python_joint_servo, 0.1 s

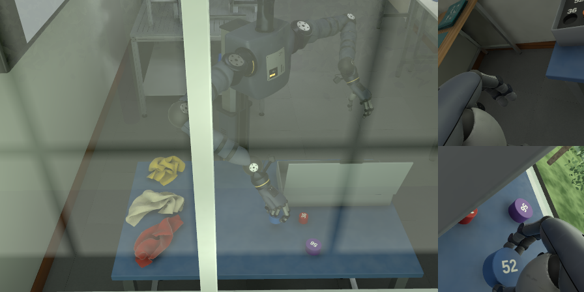R joints 63 82 -98 107 42 -28 49, 467 -414 69, 0 0 -100, 100 8 0, 45, tips 15 16 124, 24 76 125, 6 76 125, -10 42 56, -22 41 51. L joints 66 82 -91 140 31 -62 74, 397 281 163, 0 0 -100, -100 1 0, 60, tips 15 -9 124, 24 -84 125, 7 -85 125, -10 -40 66, -21 -39 60. Torso joints 763. Base. Camera 1127 -1390 1272, -56 57 -60, 72 69 -2
right.servo_j([1.102, 1.431, -1.710, 1.863, 0.741, -0.485, 0.860])
right.gripper.move(0.045)
right.move_thumb(0.015, 0.016, 0.124)
right.move_index(0.024, 0.076, 0.125)
right.move_middle(0.006, 0.076, 0.125)
right.move_ring(-0.010, 0.042, 0.056)
right.move_little(-0.022, 0.041, 0.051)
left.servo_j([1.147, 1.434, -1.593, 2.448, 0.548, -1.077, 1.290])
left.gripper.move(0.060)
left.move_thumb(0.015, -0.009, 0.124)
left.move_index(0.024, -0.084, 0.125)
left.move_middle(0.007, -0.085, 0.125)
left.move_ring(-0.010, -0.040, 0.066)
left.move_little(-0.021, -0.039, 0.060)
torso.move(0.763)
base.move(0.000, 0.000, 0.000)

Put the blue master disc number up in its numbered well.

right.servo_j([1.106, 1.539, -1.692, 1.976, 0.739, -0.518, 0.871])
right.gripper.move(0.030)
right.move_thumb(0.017, 0.038, 0.119)
right.move_index(0.023, 0.065, 0.123)
right.move_middle(0.006, 0.065, 0.122)
right.move_ring(-0.010, 0.044, 0.055)
right.move_little(-0.021, 0.041, 0.051)
left.servo_j([1.147, 1.435, -1.593, 2.449, 0.547, -1.076, 1.290])
left.move_index(0.024, -0.085, 0.125)
left.move_ring(-0.010, -0.041, 0.066)
